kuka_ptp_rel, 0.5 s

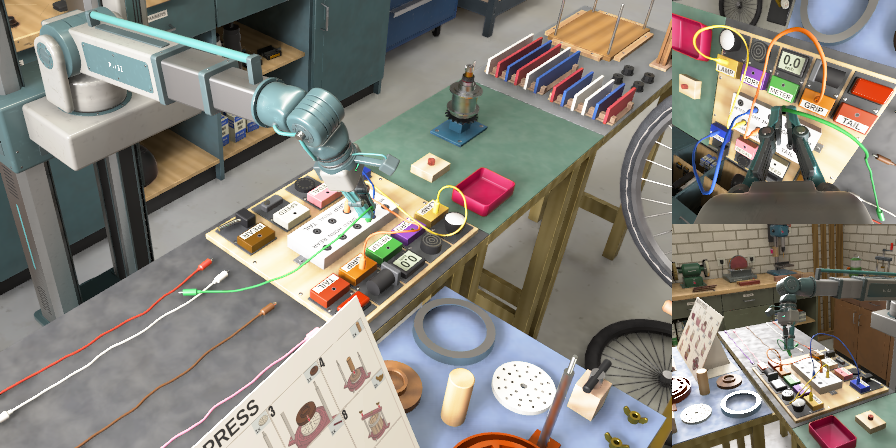R joints -1 98 100 95 23 -86 -18, 744 97 147, 20 39 -90, 37 -88 -30, 5. Torso joints 624. Camera 1369 -743 960, -49 60 -63, 75 66 5

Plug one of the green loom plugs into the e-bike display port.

PTP_REL {A1 -3.08, A2 -5.16, A3 -11.8, A4 -11.8, A5 -1.27, A6 14.32, A7 -20.66}
GRIP(0.0)
